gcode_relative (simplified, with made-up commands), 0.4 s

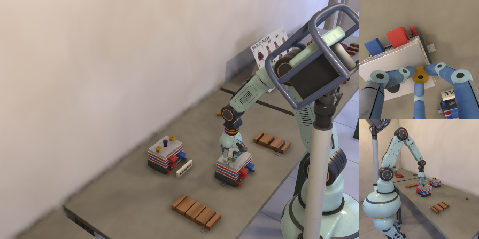R 384 -9 125, 1 0 -100, 78 63 1, 22, tips 0 -16 146, 18 10 146, -18 11 146. Base. Camera -297 1160 1269, 52 -64 -57, -78 -62 -2

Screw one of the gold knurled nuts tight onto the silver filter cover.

G91 G1 X-0.7 Y2.0 Z-0.1 A0.5 B0.3 C-47.4 S7.2
